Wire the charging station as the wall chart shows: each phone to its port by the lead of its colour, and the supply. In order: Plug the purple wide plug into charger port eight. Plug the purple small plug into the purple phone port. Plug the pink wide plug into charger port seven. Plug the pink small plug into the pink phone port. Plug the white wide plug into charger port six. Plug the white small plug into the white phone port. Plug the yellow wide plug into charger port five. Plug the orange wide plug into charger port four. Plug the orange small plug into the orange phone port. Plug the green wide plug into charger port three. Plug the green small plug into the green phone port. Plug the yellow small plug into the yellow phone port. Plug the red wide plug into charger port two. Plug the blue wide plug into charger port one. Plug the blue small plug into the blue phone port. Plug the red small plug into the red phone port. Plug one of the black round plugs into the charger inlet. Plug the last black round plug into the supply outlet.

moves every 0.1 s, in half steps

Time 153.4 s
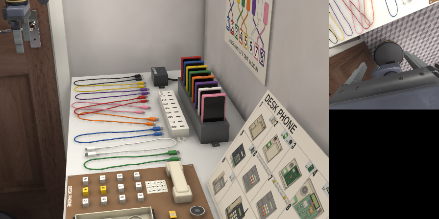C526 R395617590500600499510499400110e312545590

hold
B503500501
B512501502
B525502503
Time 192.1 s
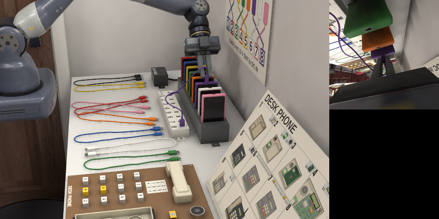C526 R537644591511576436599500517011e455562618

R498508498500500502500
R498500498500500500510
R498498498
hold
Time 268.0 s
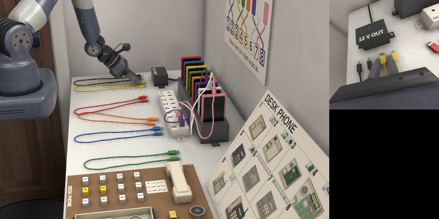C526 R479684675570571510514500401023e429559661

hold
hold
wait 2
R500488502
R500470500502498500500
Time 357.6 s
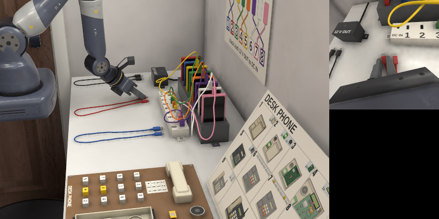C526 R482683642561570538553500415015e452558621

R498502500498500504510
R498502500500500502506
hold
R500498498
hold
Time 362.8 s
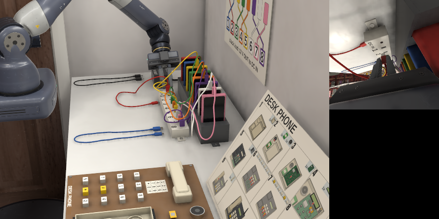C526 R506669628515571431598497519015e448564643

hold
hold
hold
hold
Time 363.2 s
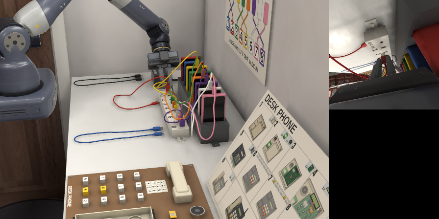C526 R506669628515571431598497519015e448564643

hold
hold
hold
hold
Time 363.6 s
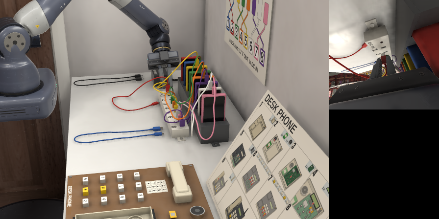C526 R506669628515571431598497519015e448564643

hold
hold
hold
R502498494
R504498490
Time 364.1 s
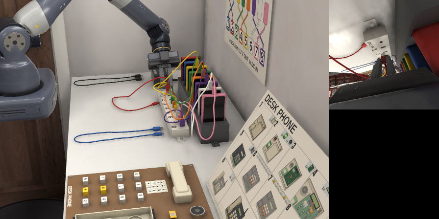C526 R506669628515571431598497519015e448564642

R503500488
R503500488
R504500490
R504498490
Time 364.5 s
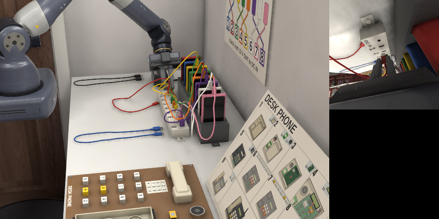C526 R507669626515571431598497519015e449564641

R504498490
R504500490
R504502490
R502502490500502500500
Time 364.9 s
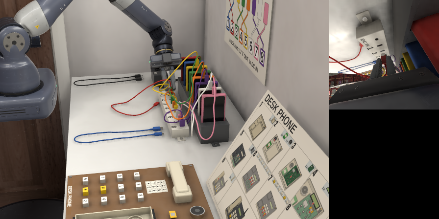C526 R509670624515571431598497519015e449564640

R500504492
R500508494
R500510496
R500508498
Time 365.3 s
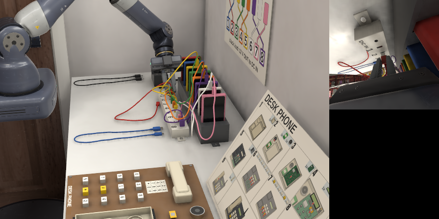C526 R509672623515571431598497518015e450566640

R498508498
R498508498
R498510498
R498512498
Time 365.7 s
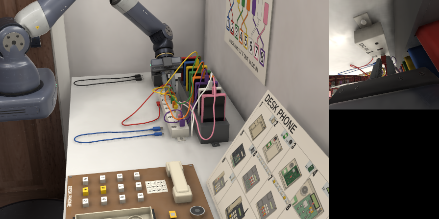C526 R509673623515570430598497518015e451567640

R498516498
R500516498
R500520498
R500516498
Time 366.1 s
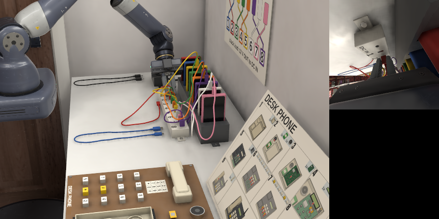C526 R509674623515570430598497518015e452568641

hold
hold
R500506498502500500500
R500500498502500500510
R500498498
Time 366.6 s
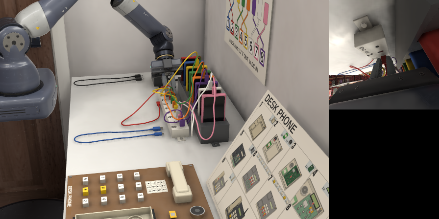C526 R509675623515569429598497518018e452569641

hold
hold
R498498498500502500500
hold
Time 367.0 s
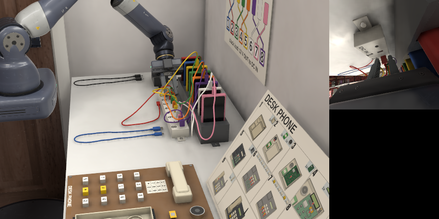C526 R509674623514570430598497517025e452568641

hold
R494488508
R491474518
R485448533502498496500
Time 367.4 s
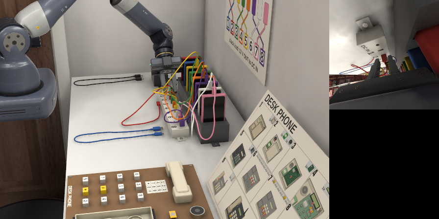C526 R508672625514570430599497517025e450567642

R484424539508496492500
R490406535519496479500
R497404524531496469500
R499408512538498462500
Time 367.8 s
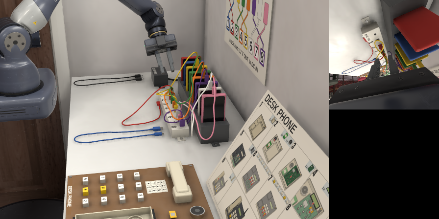C526 R506654633527575440596480519025e437550638

R498420498542502460500
R489438474546510462500
R478454453549516468500
R469480435547520472500
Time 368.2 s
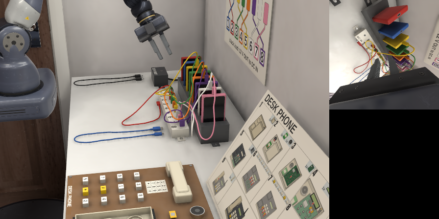C526 R504640629546581465587451501025e421534624

R465506426547524478500
R465520424547528482500
R467520427545530484500
R471518437541528486500
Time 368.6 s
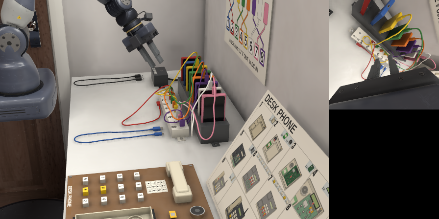C526 R496643613554583484575444465025e412529612

R473518443538526488500
R478514453532524491500
R480512457528524491500
R482512459526522491500
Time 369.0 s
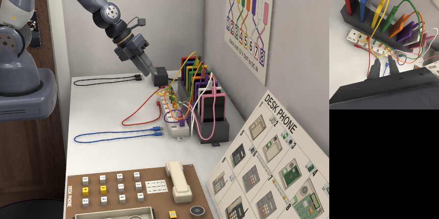C526 R491646602558581494562451438025e411528606

R482512459526522493500
R484510461526522493500
R482512461528524493500
R482514457530526493500
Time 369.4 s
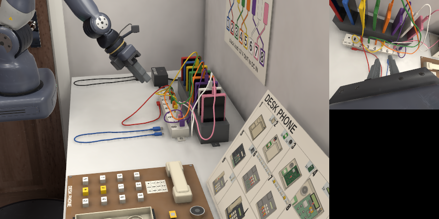C526 R488649594562578500547463420025e412528601

R484516453532528491500
R488526447538532490500
R495540444542532490500
R518554457538526494500
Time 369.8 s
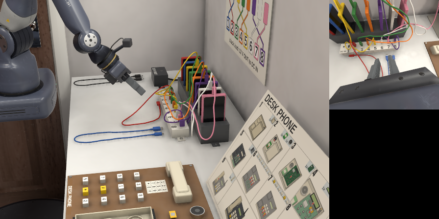C526 R485655583568573506525485404025e419533590

R537564472530516497500
R544560490518506497500
R538546502508500500500
R528528507
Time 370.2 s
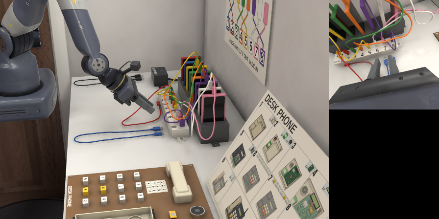C526 R493666580570570513518500402025e434544581

R516516503
R506506502
hold
hold
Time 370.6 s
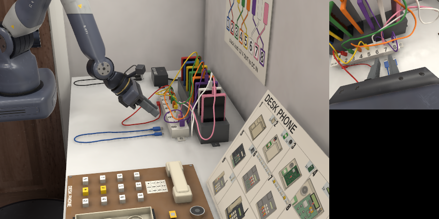C526 R496669581570571513518500402025e437546581

hold
R498510500
R498520500
R498532502500502500500
R498540504
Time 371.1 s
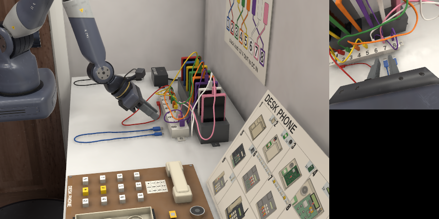C526 R496673581570571513518500402025e440549580

R498542504500502500500
R498540502
R498534500
R498526500
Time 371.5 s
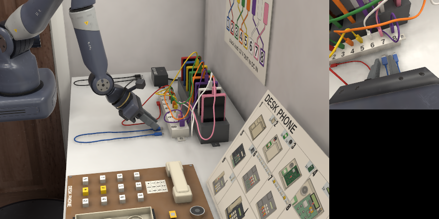C526 R496682581570571512517500401025e446557578

R498516500
R498508500
R500504500
hold
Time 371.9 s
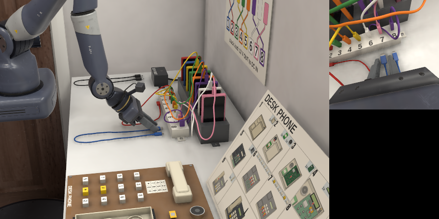C526 R496684581570570512517500401025e448559577

hold
R500504500500500500475
hold
hold
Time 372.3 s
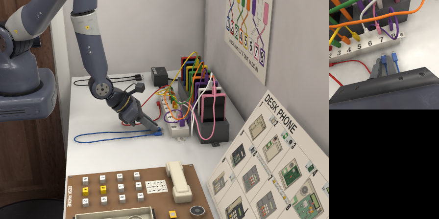C526 R496684581570570512517500401015e448559577

R500504504500500502500
hold
hold
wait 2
R498490504
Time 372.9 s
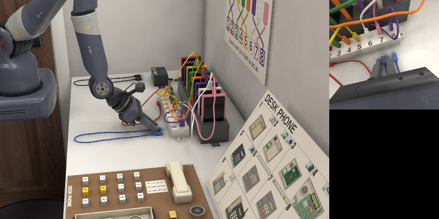C526 R496684581570570511516500401015e448559577

R498470506
R491438512494496500500
R479418523486490501500
R462428542476480509500
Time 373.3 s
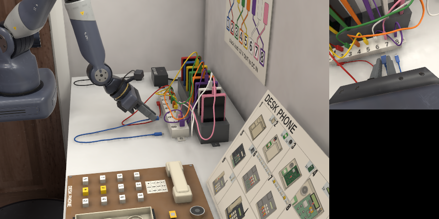C526 R494673584569571511520495402015e439548583

R450452554467470518500
R448474554465468524500
R454486546469468523500
R462494538473472521500
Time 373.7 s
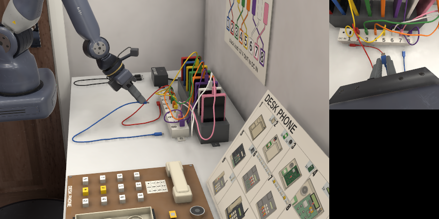C526 R484666594557582506540478411015e427536596

R466496536475474519500
R469496533477474515500
R471496531479474515500
R475496533479474515500
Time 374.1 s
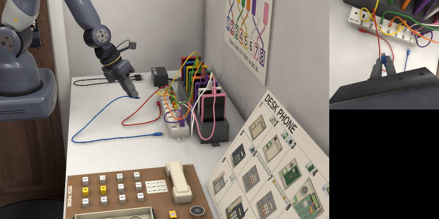C526 R477664602544590500563469429015e422532604

R480498535479474515500
R482496537479474513500
R484496539477472513500
R490494544473468513500
